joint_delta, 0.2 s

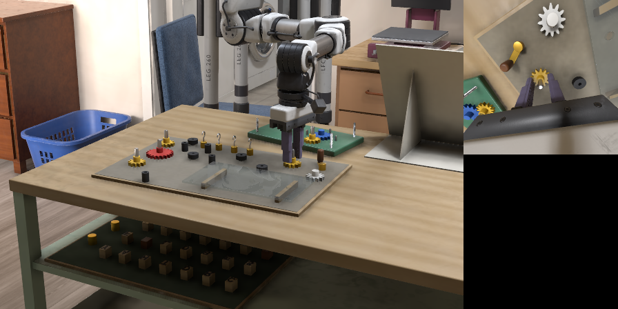R joints -66 94 90 71 87 91 105, 779 321 35, 0 0 -100, 94 -33 0, 28. Torso joints 606. Base. Camera 2374 796 604, -88 -34 -32, -36 93 -1

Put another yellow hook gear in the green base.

R498494501502502494500472
